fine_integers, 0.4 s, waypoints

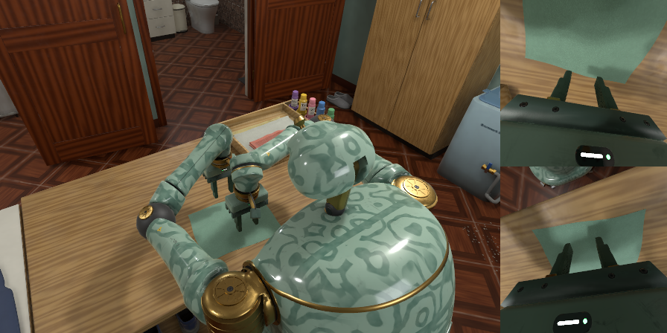R 399 43 73, -1 -1 -100, 7 100 -1, 44. L 554 37 73, -3 1 -100, 7 100 0, 44. Base. Camera -111 364 795, 64 -42 -64, -54 -84 0
39860,4277,7282,-1081,-31331,103,4398,55407,3698,7326,-1048,-31109,-84,4419,0,0,0

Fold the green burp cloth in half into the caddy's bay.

39805,4729,6950,-1715,-31299,83,4398,55265,3347,6951,-1676,-31071,-85,4511,-8,65,0
